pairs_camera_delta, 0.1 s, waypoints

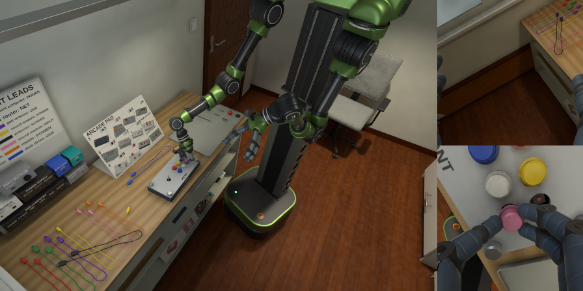R -181 78 1454, -6 69 72, -74 -51 43, 14, tips 0 -16 145, 12 16 146, -12 15 147. L 64 10 920, -65 76 -6, -51 -37 78, 126, tips 0 75 145, 12 -75 147, -12 -74 146. Base. Camera 1184, 7 -69 -72

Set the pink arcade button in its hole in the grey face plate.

R: position x=+2 y=+1 z=+0 rotation rx=+3.0 ry=-0.9 rz=+1.1 grip=-13 thumb thumb_x=+0 thumb_y=+10 thumb_z=-4 index index_x=+0 index_y=-8 index_z=-3 middle middle_x=+0 middle_y=-9 middle_z=-3 | L: position x=+1 y=+0 z=+0 rotation rx=+0.3 ry=+0.2 rz=+0.3 thumb thumb_x=+0 thumb_y=-1 thumb_z=+0 index index_x=+0 index_y=+0 index_z=+0 middle middle_x=+0 middle_y=+0 middle_z=+0 | base forward=+0 left=+0 turn_left=+0.0
